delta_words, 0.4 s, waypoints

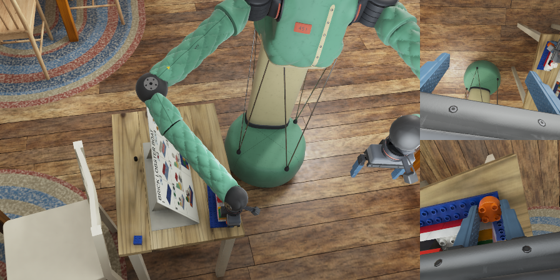R 148 1434 560, 0 100 0, 7 0 -100, 30. L 518 943 518, 0 100 0, -100 0 3, 110. Base. Camera 1467, 4 84 55, 100 -5 0

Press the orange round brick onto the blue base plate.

R down 4 tipaway 0 close 30 L right 0 tipaway 0 B500500500
